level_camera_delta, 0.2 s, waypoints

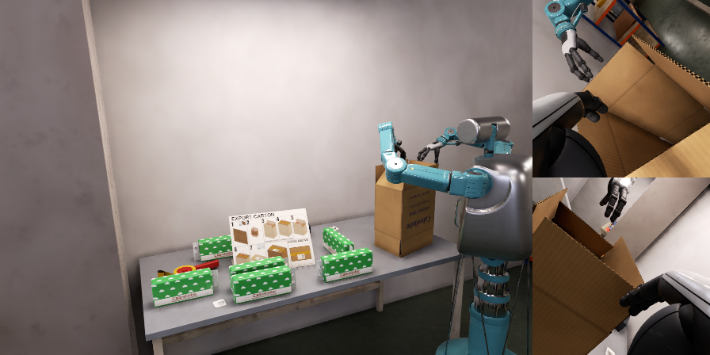R 954 403 2125, -30 95 -9, -92 -31 -23, 96, tips 15 -12 123, 24 106 124, 6 106 125. L 667 359 1885, -8 99 13, -78 2 -63, 96, tips 15 36 107, 21 -129 107, 4 -130 108. Base. Camera 1607, -1 21 98, 100 5 0

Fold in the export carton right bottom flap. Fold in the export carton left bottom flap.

R495504499502495501499t500500501i500500500m500500500 L496503503500507503500t500500500i500500500m500500500 B500500500
